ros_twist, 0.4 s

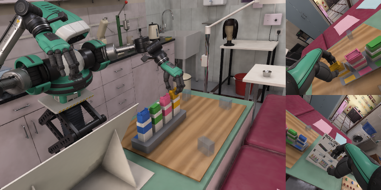R 521 -281 359, 1 0 -100, 100 -1 1, 38, tips 15 20 125, 24 73 125, 6 73 126, -10 41 66, -21 39 59. L 662 142 159, 2 -1 -100, -100 1 -2, 20, tips 15 -29 124, 23 -64 125, 7 -64 124, -10 -43 56, -22 -42 51. Base. Camera 1114 -636 546, -58 71 -40, 79 60 -9

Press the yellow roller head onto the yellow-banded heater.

right_twist: {linear: {x: 0.000, y: 0.000, z: 0.000}, angular: {x: 0.00, y: 0.00, z: 0.00}}
right_gripper: {position: 0.038}
right_thumb: {thumb_x: 0.000, thumb_y: 0.000, thumb_z: 0.000}
right_index: {index_x: 0.000, index_y: 0.000, index_z: 0.000}
right_middle: {middle_x: 0.000, middle_y: 0.000, middle_z: 0.000}
right_ring: {ring_x: 0.000, ring_y: 0.000, ring_z: 0.000}
right_little: {little_x: 0.000, little_y: 0.000, little_z: 0.000}
left_twist: {linear: {x: 0.002, y: -0.001, z: 0.022}, angular: {x: 0.00, y: 0.00, z: 0.00}}
left_gripper: {position: 0.005}
left_thumb: {thumb_x: 0.000, thumb_y: 0.000, thumb_z: 0.000}
left_index: {index_x: 0.000, index_y: 0.000, index_z: 0.000}
left_middle: {middle_x: 0.000, middle_y: 0.000, middle_z: 0.000}
left_ring: {ring_x: 0.000, ring_y: 0.000, ring_z: 0.000}
left_little: {little_x: 0.000, little_y: 0.000, little_z: 0.000}
cmd_vel: {linear: {x: 0.000, y: 0.000}, angular: {z: 0.000}}
